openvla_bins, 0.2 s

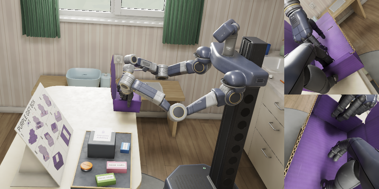R -99 18 2030, -8 90 43, -23 41 -88, 50, tips 15 14 125, 24 79 125, 6 79 125, -10 40 66, -22 39 60. L -76 59 1878, -7 87 48, 1 49 -87, 5, tips 15 -38 122, 22 -58 124, 6 -58 123, -10 -42 57, -21 -41 52. Base. Camera 1747, 7 -90 -43

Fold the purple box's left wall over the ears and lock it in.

128 128 128 128 128 128 92 128 128 128 127 128 129 128 129 128 128 128 128 128 128 128 128 128 127 130 128 128 0 128 128 128 127 129 128 128 128 128 128 128 128 128 128 128 128 128 128
